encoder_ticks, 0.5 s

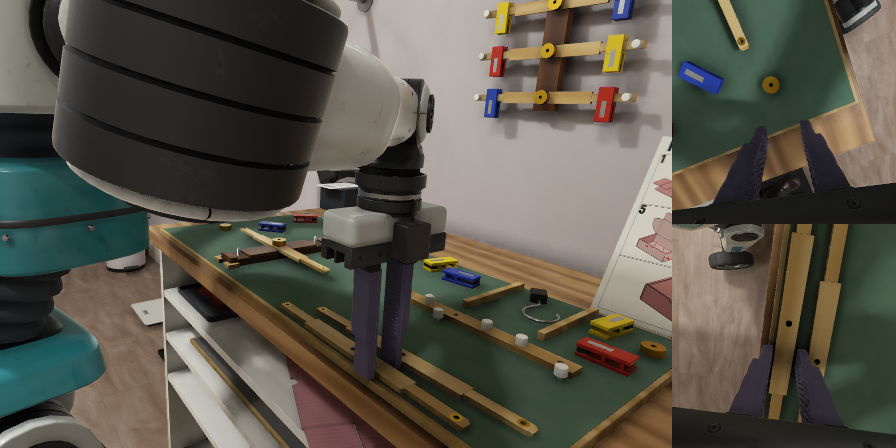R joints 110 120 -120 140 -106 90 -53, 207 -421 24, 0 0 -100, 97 -24 0, 27. L joints 112 41 -115 100 105 -78 116, 469 209 112, 0 1 -100, -88 47 0, 38. Torso joints 341. Base. Camera -180 -663 279, 76 61 -23, 63 -78 4
3300,3410,687,3640,847,3072,1443,27,3325,2519,738,3190,3238,1161,3362,38,341,0,0,2048

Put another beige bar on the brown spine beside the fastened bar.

3298,3412,688,3642,846,3072,1443,0,3325,2519,738,3190,3238,1161,3362,38,341,0,0,2048
